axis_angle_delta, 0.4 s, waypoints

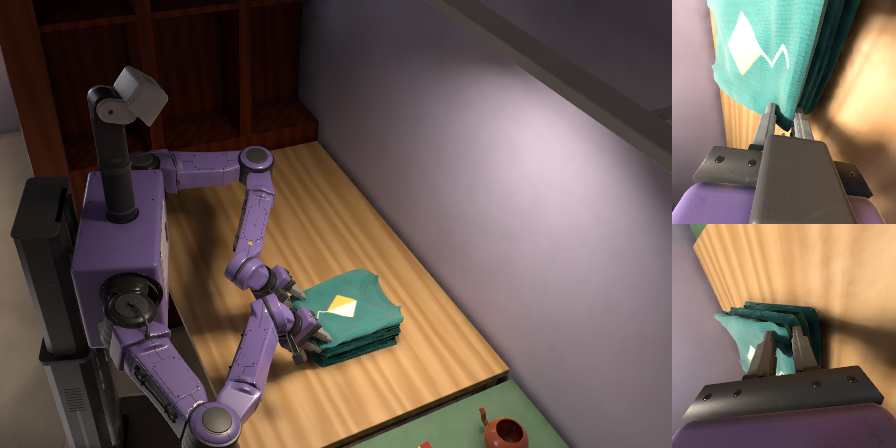R 484 -144 863, 64 20 -75, -71 -22 -67, 25. L 440 -2 865, 64 20 -74, -71 -22 -67, 25. Base. Camera 246 -1172 2119, 18 75 -64, 98 -17 8

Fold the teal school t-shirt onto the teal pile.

right position: -0.6 -0.1 0.6; rotation: -0.33 0.95 0.01 1.3; gripper: 2.8
left position: -0.7 -0.2 0.5; rotation: -0.20 0.98 -0.01 1.7; gripper: 2.9
base: 0.0 0.0 0.0
